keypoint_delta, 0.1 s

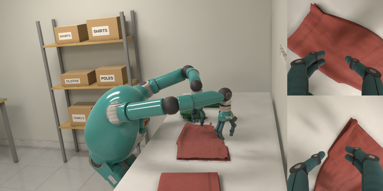R 376 715 1560, 0 100 1, -89 0 -47, 51, tips 0 -35 146, 12 33 147, -12 33 147. L 266 715 1795, 1 100 0, 37 0 -93, 51, tips 0 35 145, 12 -33 147, -12 -33 146. Base. Camera 809, -3 27 96, 99 11 0

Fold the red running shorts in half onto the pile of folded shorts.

R492503525498500512503500487t500498500i500502500m500502500 L467503480489500491508500506t500502500i500498500m500498500 B500500500
